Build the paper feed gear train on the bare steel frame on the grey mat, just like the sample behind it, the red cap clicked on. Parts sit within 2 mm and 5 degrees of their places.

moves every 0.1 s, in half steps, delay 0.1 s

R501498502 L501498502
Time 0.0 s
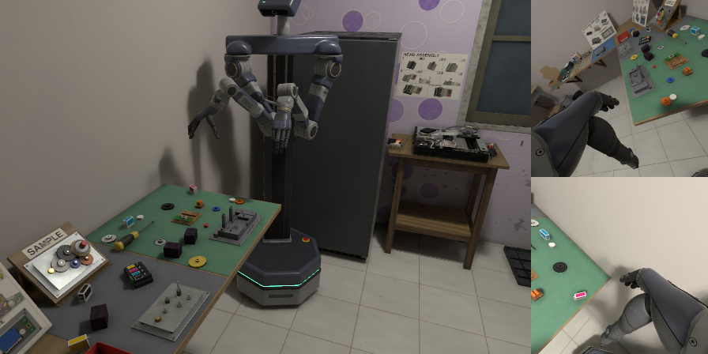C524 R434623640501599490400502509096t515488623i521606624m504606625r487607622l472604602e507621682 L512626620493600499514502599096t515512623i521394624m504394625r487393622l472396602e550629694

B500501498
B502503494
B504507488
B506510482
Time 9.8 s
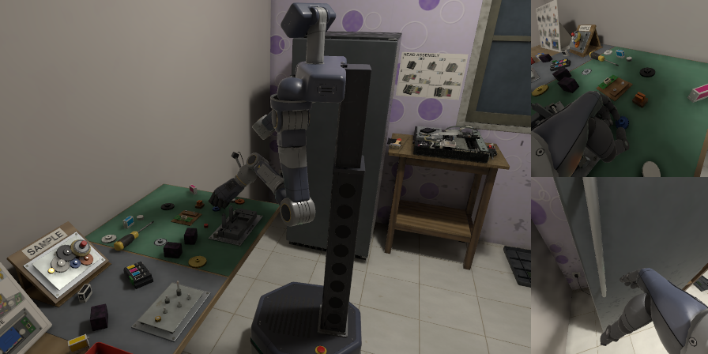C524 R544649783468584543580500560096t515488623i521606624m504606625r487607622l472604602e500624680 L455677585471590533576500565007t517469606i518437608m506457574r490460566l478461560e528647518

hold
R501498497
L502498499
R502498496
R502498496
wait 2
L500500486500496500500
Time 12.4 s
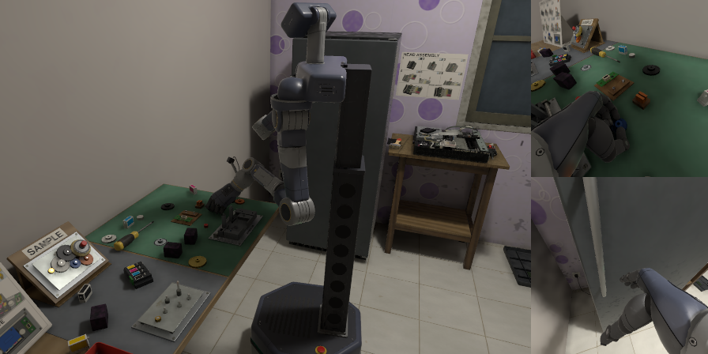C524 R544649783468585543580500560096t515488623i521606624m504606625r487607622l472604602e500624680 L452682584470590532572500569006t518469605i518438607m506457574r490460566l478461560e528647520

L501504497t500496501i500504501
L501502497
Lt499501501i500504501
Lt499501500i500501500
L502502499t500499499i500502499m500500497r500500498l501500498
Lt500498499r500500497
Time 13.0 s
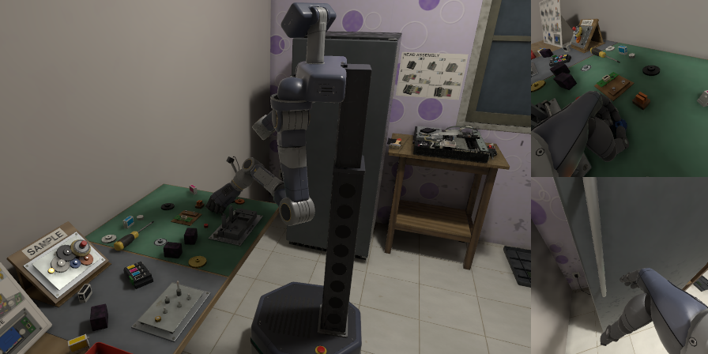C524 R544649783468584543580500560096t515488623i521606624m504606625r487607622l472604602e500624680 L451682584470590532572500569003t518467606i518442608m506457574r490460566l478461560e528647520

Lt500496499i500502499m500500497l501500497
Lt500497499m500500497r500500497
Lm500500497r500500497l500500498
hold
Li500503499m500500497r500499498l500499498
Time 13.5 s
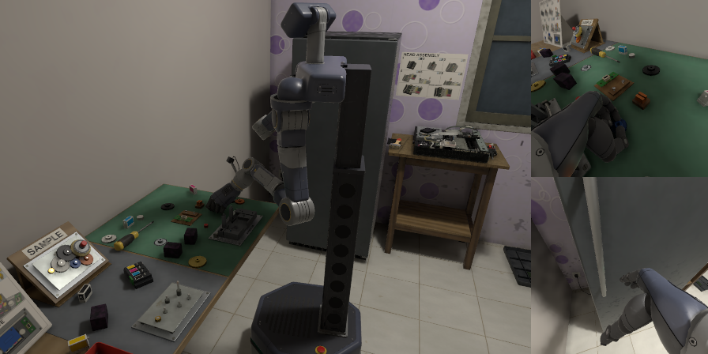C524 R544649783468584543580500560096t515488623i521606624m504606625r487607622l472604602e500624680 L451682584470590532572500569002t518466606i518441607m506456569r490460561l479461556e528647520

L503498498
L503494498
L501488497r499499499l500499499
L501478497t500499500i500502499m500500501
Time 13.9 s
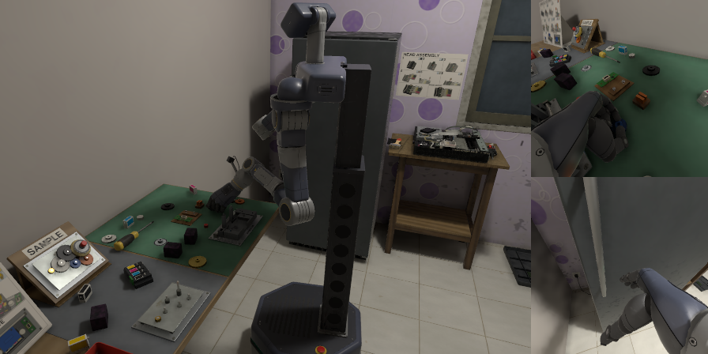C524 R544649783468585543580500560096t515488623i521606624m504606625r487607622l472604602e500624680 L452681584470590532573500569002t518466606i518441608m506456566r490459560l479460554e528647520

L501462497
L501446497r500500501l501501501
L498426489t500498499
L494414476500498500500
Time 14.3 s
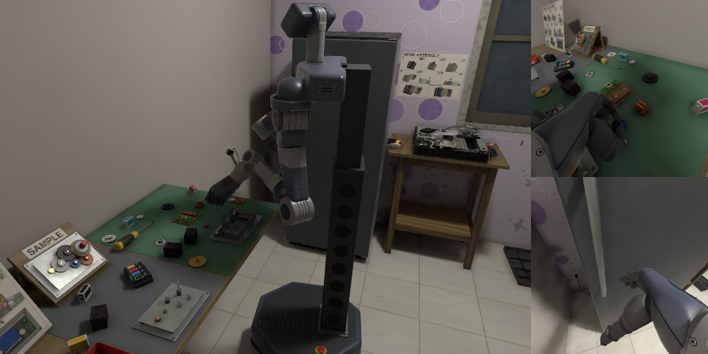C524 R544649783468585543580500560096t515488623i521606624m504606625r487607622l472604602e500624680 L451672584470590532573499569002t518466606i518441608m506456567r490459560l479459554e528648522

L486424449500494500500
L477446424500488500500
L471470409500484500500
L470490403500484500500
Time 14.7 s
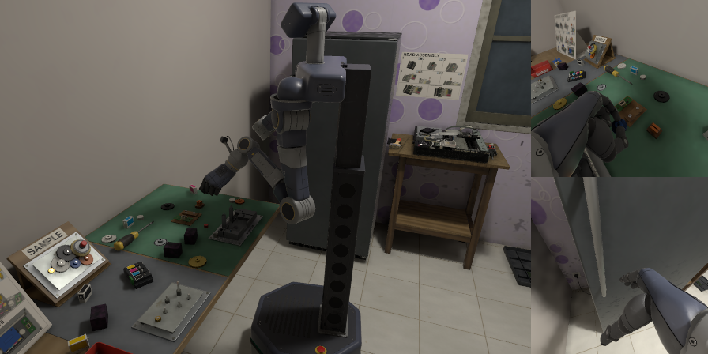C524 R544649783468585543580500560096t515488623i521606624m504606625r487607622l472604602e500624680 L447657572469590530568499573002t518466606i518441608m506456567r490459560l479460555e529648525

L470498403500482500500
L470498403498482501500e516496492
L472498402498482501500e512498497
L472500402501482502500
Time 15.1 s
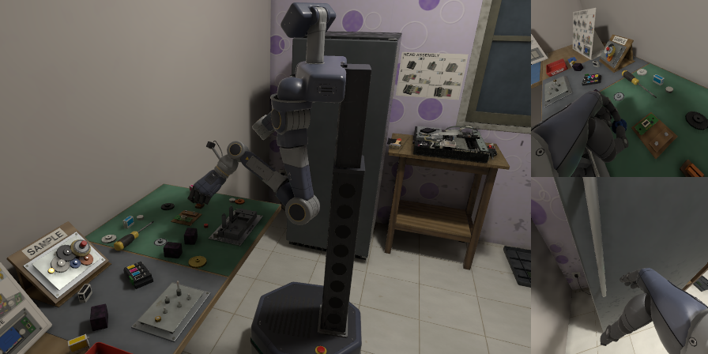C524 R544649783468585543580500560096t515488623i521606624m504606625r487607622l472604602e500624680 L440657550465590526558499581002t518466606i518441608m506456567r490459560l479460555e533647523

L473500400501482502500
L478500400498482501500
L485500397498482501500
L494500396500484500500
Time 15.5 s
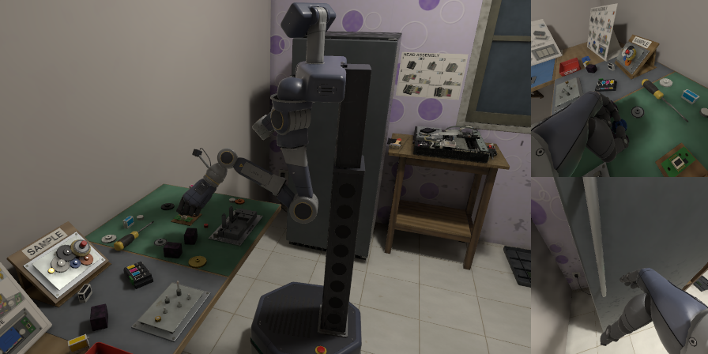C524 R544649783468585543580500560096t515488623i521606624m504606625r487607622l472604602e500624680 L434657529462590521547499588002t518466606i518441608m506456567r490459560l479460555e535648527

L502500396500486500500
L507500397498486501500
L512498397498486501500
L514498398500486500500
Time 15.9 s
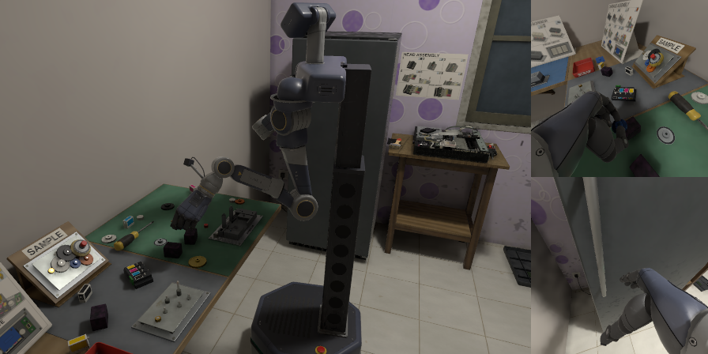C524 R544649783468584543580500560096t515488623i521606624m504606625r487607622l472604602e500624680 L434657506460590516537500593002t518466606i518441608m506456567r490459560l479460555e533649533

L514500398500486500500
L514502398498486501500e408498575
L517500398498486501500e385488565
L515500399500486500500t501497499i501503499e381478537
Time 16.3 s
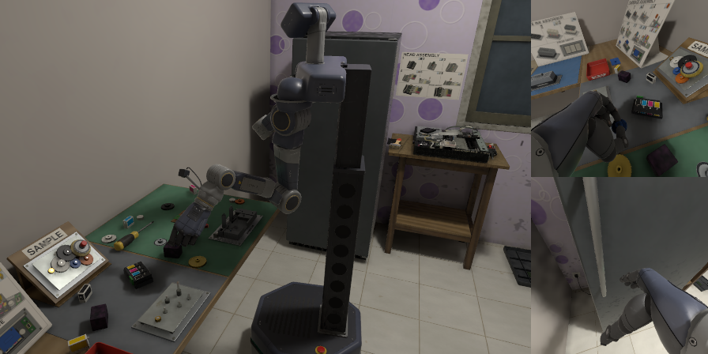C524 R544649783468585543580500560096t515488623i521606624m504606625r487607622l472604602e500624680 L436657483458590513527499596002t518466606i518441608m506456567r490459560l479460555e519649547

L515498395497486499500r500500499l500500499e390474503
L515500395497486499500m500499499
L516502396498486501500t500497499
L514506400498486501500i500503498
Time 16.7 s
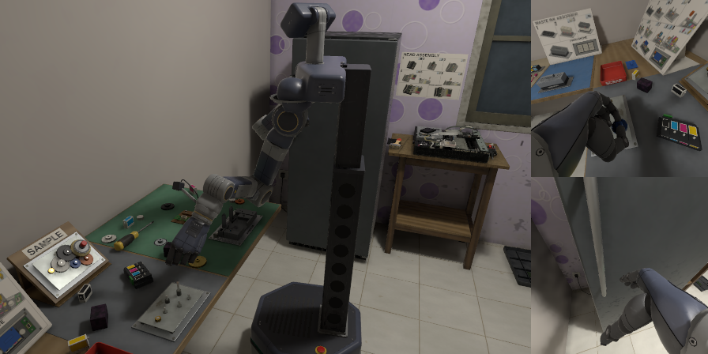C524 R544649783468585543580500560096t515488623i521606624m504606625r487607622l472604602e500624680 L439657461457590508518499598002t519466606i519442608m506456567r490459560l479460554e494644549

L512522416499490498500
L509538434499494498500
L506544462
L502540489
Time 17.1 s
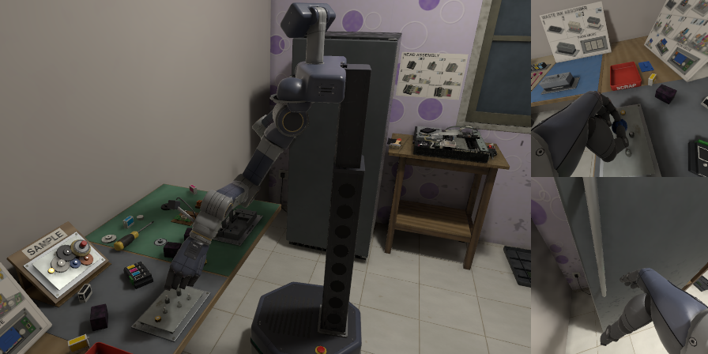C524 R544648783468584543580500560096t515488623i521606624m504606625r487607622l472604602e500624680 L441663444457590506512499599002t518466606i518442608m506456566r490459560l478460554e483640540

L501524502
Lt500498499m500500501
hold
L502500499
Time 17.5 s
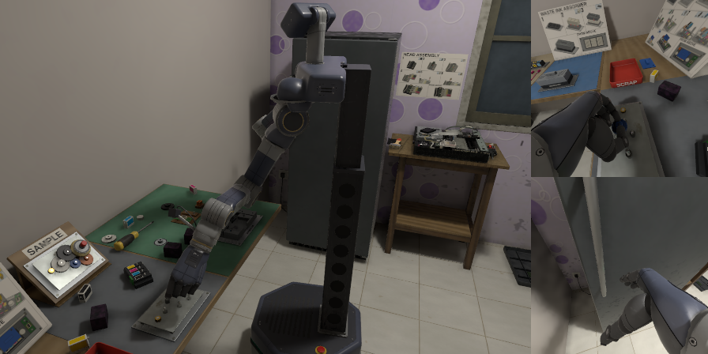C524 R544648783468584543580500560096t515488623i521606624m504606625r487607622l472604602e500624680 L441667444457590505511500599002t518466606i518442608m506456567r490459560l479460554e485641540

Lr500500501l500500501
hold
L509502499498498501500
L523508499498496501500
L526514500501496502500
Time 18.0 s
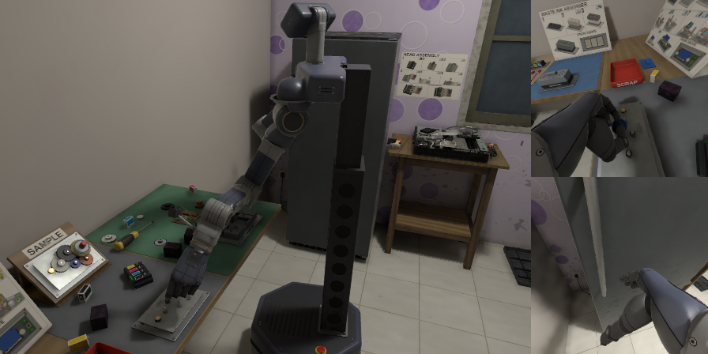C524 R544648783468584543580500560096t515488623i521606624m504606625r487607622l472604602e500624680 L442667444457590504511500599002t518466606i518442607m506456567r490459561l478460555e486641540

L516518499
L506518498500498500500
hold
hold
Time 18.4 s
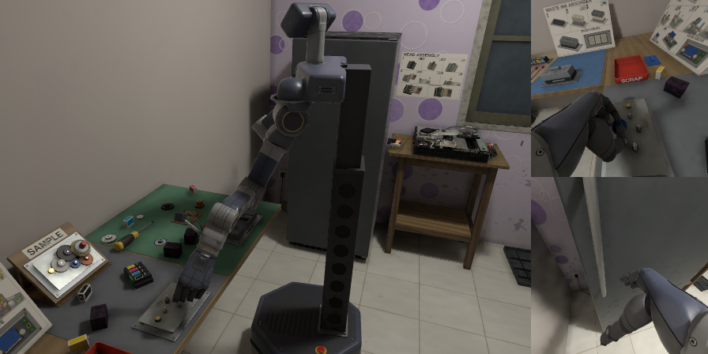C524 R544648783468584543580500560096t515488623i521606624m504606625r487607622l472604602e500624680 L445671443456590504509500600002t518466606i518442607m506456567r490459561l478460555e489643541

hold
hold
L500500500
L499502498
L499506498
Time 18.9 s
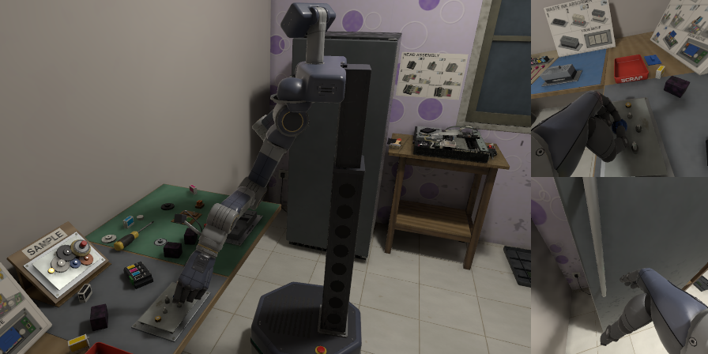C524 R544648783468584543580500560096t515488623i521606624m504606625r487607622l472604602e500624680 L445671444456590503508500600002t518466606i518442607m506456567r490459561l478460555e490643541

L501510497
L502512499
L502510499
L502510499
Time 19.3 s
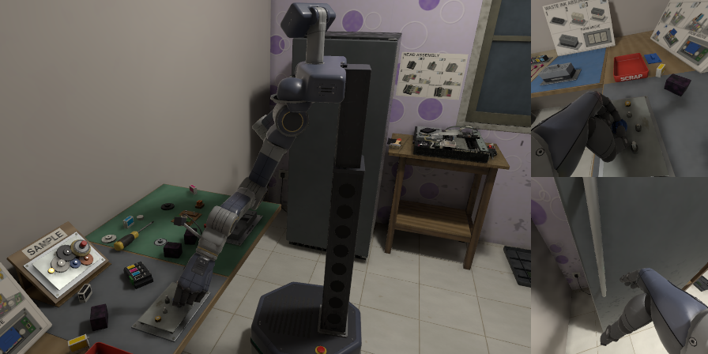C524 R544648783468584543580500560096t515488623i521606624m504606625r487607622l472604602e500624680 L445673443456590503508500600002t518466606i518442607m506456567r490459561l478460555e490643541

L502512499
L502512499
L502510499
L503510501
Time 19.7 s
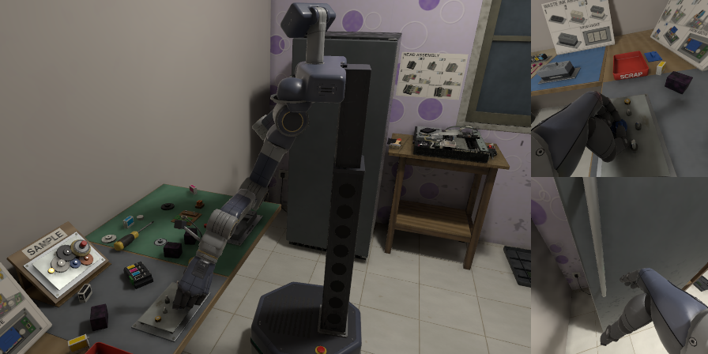C524 R544648783468584543580500560096t515488623i521606624m504606625r487607622l472604602e500624680 L445676443456590503508500600002t518466606i518442607m506456567r490459561l478460555e491643541

hold
hold
Li501502499m500501501
Lt500499500i500501500m500500501
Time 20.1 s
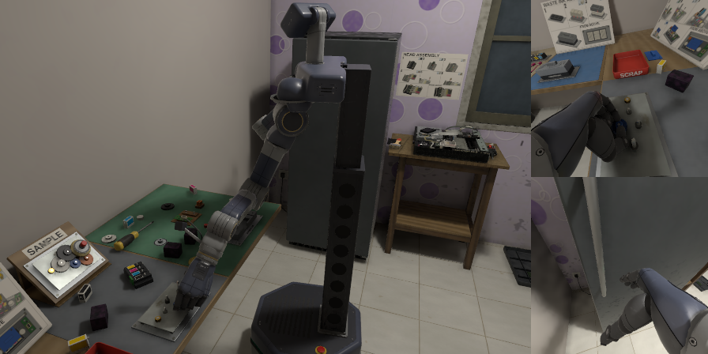C524 R544648783468584543580500560096t515488623i521606624m504606625r487607622l472604602e500624680 L445677443456590503508500600002t518466606i518442607m506456567r490459561l478460555e491644542

Lt500501500i500499500m500499500
Lt500502500i499498500m500499499
Lt500503500i500497500
hold
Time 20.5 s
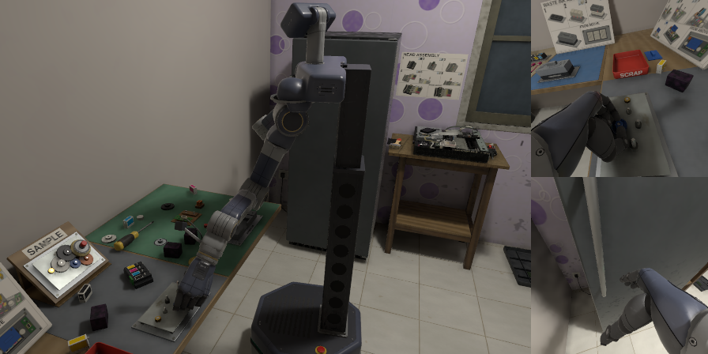C524 R544648783468584543580500560096t515488623i521606624m504606625r487607622l472604602e500624680 L445677444456590504508500600005t518467606i518440608m506455567r490459561l478460555e491644542

Lt500501500i500498500m500500502r500500501l500500501
Lm500501504r500500502l500500502
Lt499500500m500501505
Lm500501505r500500502l500500502
Lr500500502
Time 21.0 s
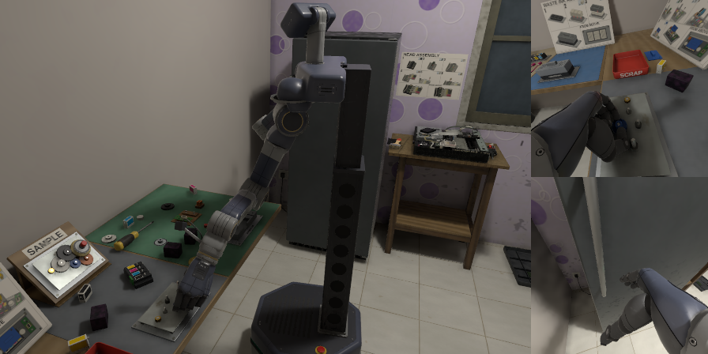C524 R544648783468584543580500560096t515488623i521606624m504606625r487607622l472604602e500624680 L445677444456590503508500600007t518469606i518438608m506456571r490459562l478460557e491644542

Lt500502500i500498500r500500502
L501482497t500504500i499495500r500500502l501500501
L501458497i499496500e477490498
L498430504r500501501
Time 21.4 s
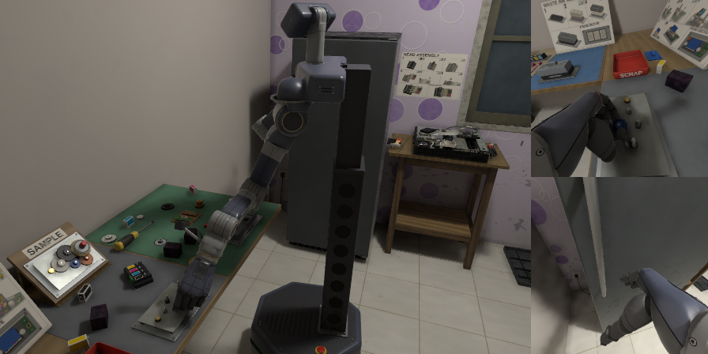C524 R544648783468584543580500560096t515488623i521606624m504606625r487607622l472604602e500624680 L445675443456590503508500600009t518471606i518436608m506457574r490459565l478460558e491643542

L492410510r500501501l500501501
L476412525500506500500
L457430545499514498500
L440458561499520498500
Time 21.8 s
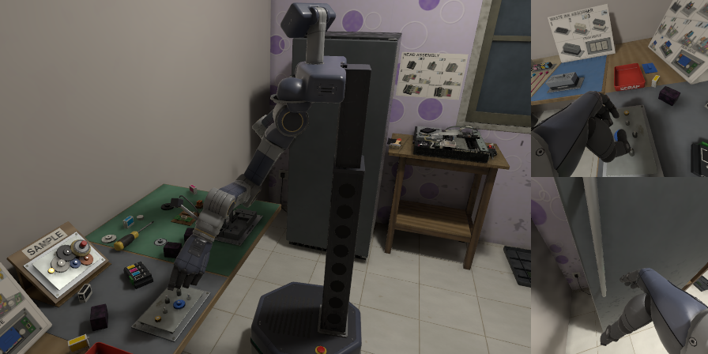C524 R544648783468584543580500560096t515488623i521606624m504606625r487607622l472604602e500624680 L442658446456590504510501600013t518473606i517433608m506457574r490460566l478461559e484640541

L431480569499524498500
L428494573501526497500
L428498573501526497500
L428500573499528498500e498494525
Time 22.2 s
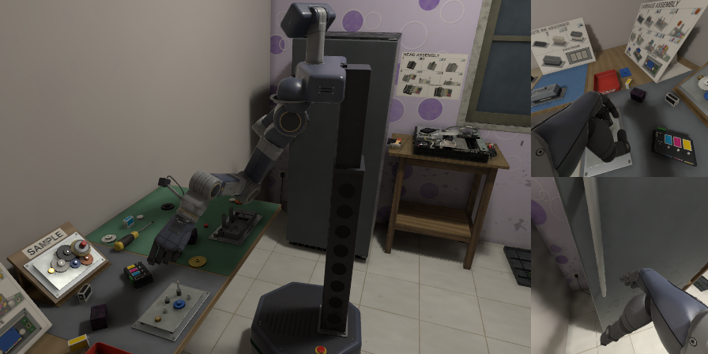C524 R544649783468584543580500560096t515488623i521606624m504606625r487607622l472604602e500624680 L428652462459591510527501596013t518473606i517433608m506457574r490460566l478461559e484639546

L428500573499528498500e495492522
L428500573499526498500e492494517
L428500573498526497500e488492515
L427498574498528497500
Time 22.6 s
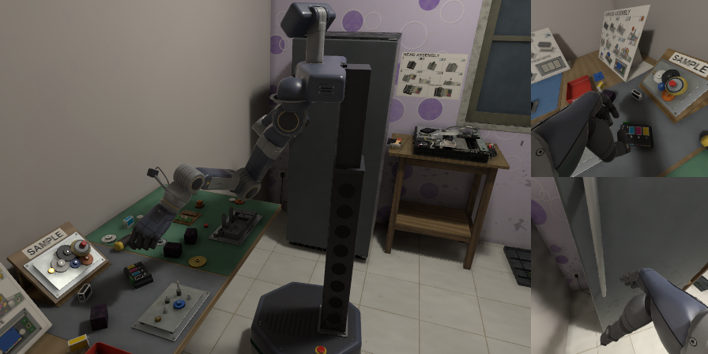C524 R544649783468584543580500560096t515488623i521606624m504606625r487607622l472604602e500624680 L412652478464592517546501589013t518473606i517433608m506457574r490460566l478461559e483638551

L427498571499528498500
L428500573499526498500
L428500573499526498500
L427498574499526498500
